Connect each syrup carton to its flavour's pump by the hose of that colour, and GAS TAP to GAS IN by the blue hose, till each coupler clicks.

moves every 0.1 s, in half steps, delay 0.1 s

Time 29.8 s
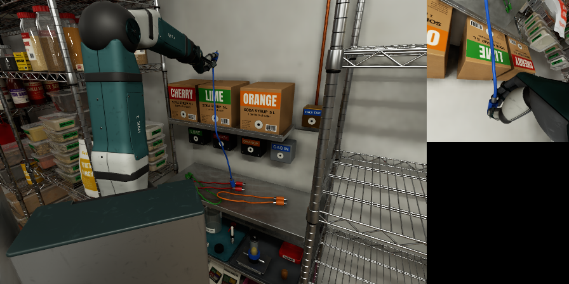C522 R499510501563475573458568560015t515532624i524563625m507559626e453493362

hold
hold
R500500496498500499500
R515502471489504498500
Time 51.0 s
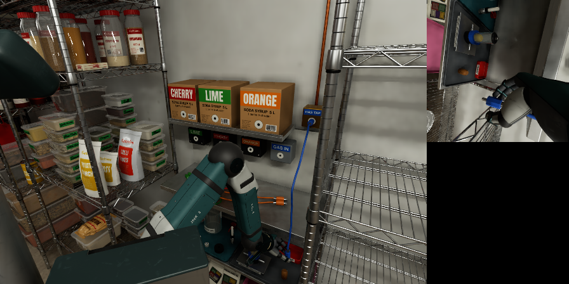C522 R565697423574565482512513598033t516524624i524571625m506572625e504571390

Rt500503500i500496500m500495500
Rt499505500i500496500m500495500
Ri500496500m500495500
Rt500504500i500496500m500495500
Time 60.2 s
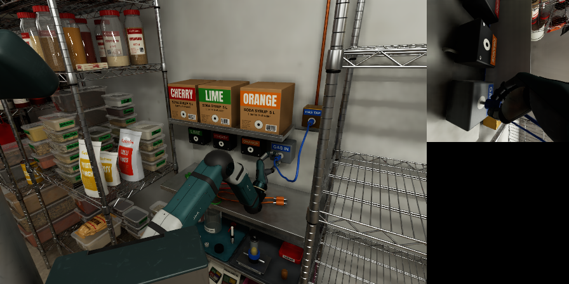C522 R566620485588469537455419537014t515532624i524562625m507561625e499586411

R496498507498500499500
R498496508
R501494505
R502492504
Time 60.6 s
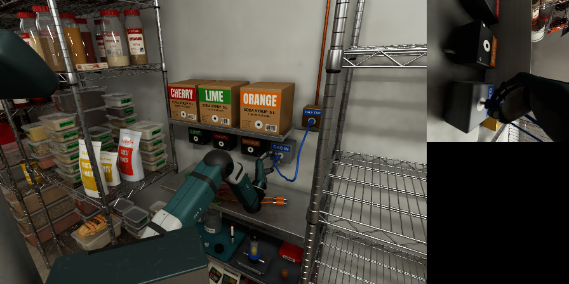C522 R565619486588469537455419538014t515532624i524561625m507561625e499586411

R506492501
R507494500502500501500
R508498498
R508502498
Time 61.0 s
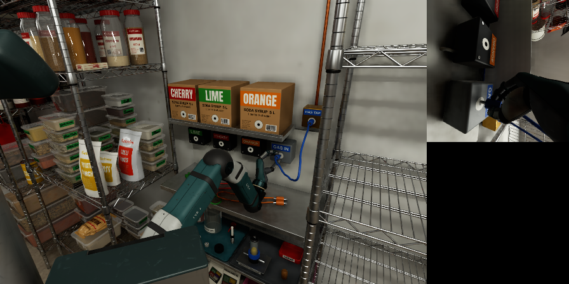C522 R566618485588469537456419538015t515532624i524562625m507562625e499585411

R509504501
R506506501
R505508503
R504510505
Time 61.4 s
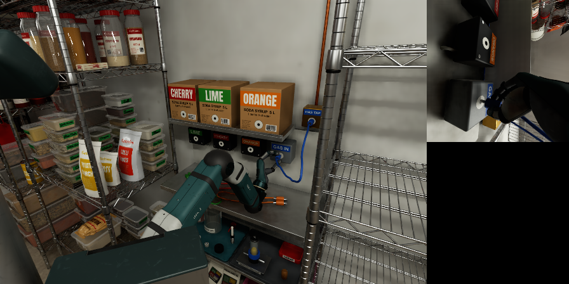C522 R566619485588469537456418537015t517532624i524562625m507561625e499586411

R501508505
R500506507
R502502508
R506498510
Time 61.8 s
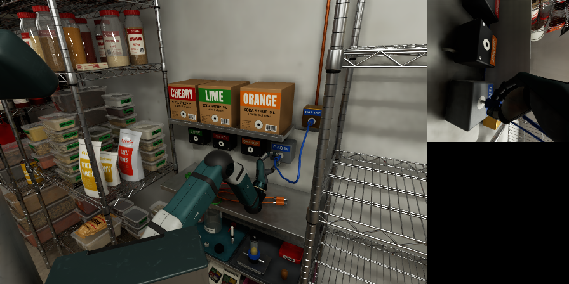C522 R566619485588468537455419537014t517532624i524562625m507560625e499586411

R507496509
hold
R505502508
hold
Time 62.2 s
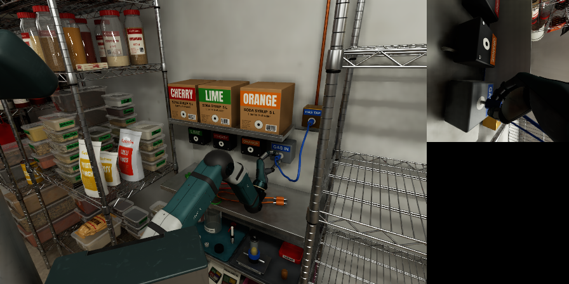C522 R566619485588469537455419537014t515532624i524562625m507561625e499586411

hold
hold
R504502505
R506504506
R508506507
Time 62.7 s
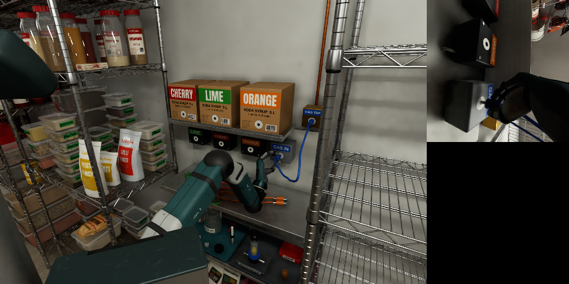C522 R566619485588469537455419537014t515532624i524562625m507561625e499586411

R507508511
R506508513
R506506513
hold
